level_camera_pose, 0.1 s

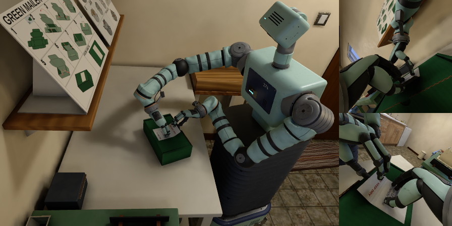R 39 735 760, 31 94 12, 41 -2 -91, 30, tips 13 17 105, 17 61 106, 4 58 104. L 87 716 786, -63 72 -30, 56 69 46, 23, tips 11 -19 104, 18 -54 105, 3 -55 105. Base. Camera 824, 5 64 77, 100 -8 0
R510684440531594512541498409030t500500500i500500500m500500500 L522679446437572470556569546023t500500500i500500500m500500500 B500500500

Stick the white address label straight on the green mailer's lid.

R511685440531594514542499409039t501501500m500519505 L522679447437572470556569546025t504501501i499499500
